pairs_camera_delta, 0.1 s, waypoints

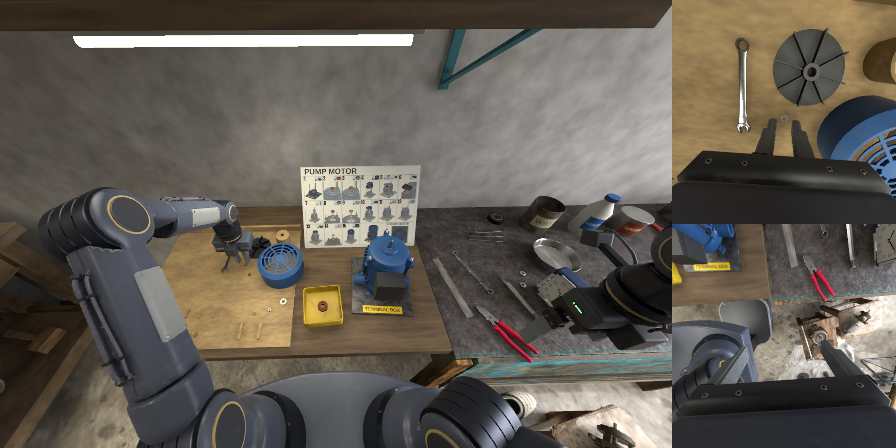R 373 182 384, 0 69 73, 100 -2 2, 104. L -321 121 805, 0 69 73, 100 -2 2, 21. Base. Camera 1575, 0 -69 -73

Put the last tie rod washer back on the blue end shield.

R: position x=+0 y=+0 z=+0 rotation rx=+0.0 ry=+0.0 rz=+0.0 | L: position x=+1 y=+13 z=+13 rotation rx=-0.3 ry=-0.2 rz=+0.0 | base forward=+0 left=+1 turn_left=+0.0
